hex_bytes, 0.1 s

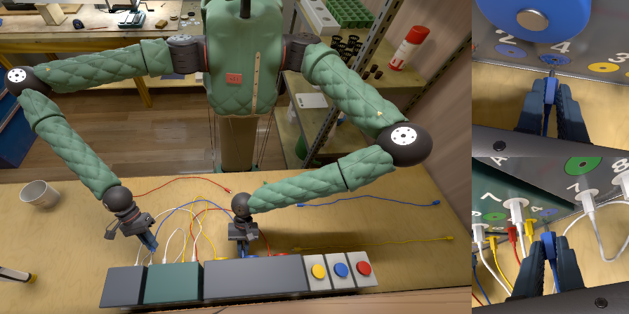R -288 815 177, 45 71 -54, -86 50 -5, 15. L 41 885 167, 1 79 -61, -100 0 -2, 15. Base. Camera 1909, 1 82 57, 100 -2 0

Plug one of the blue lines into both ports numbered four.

7B77FD875800800800FFF800800800800800800FF2800800800
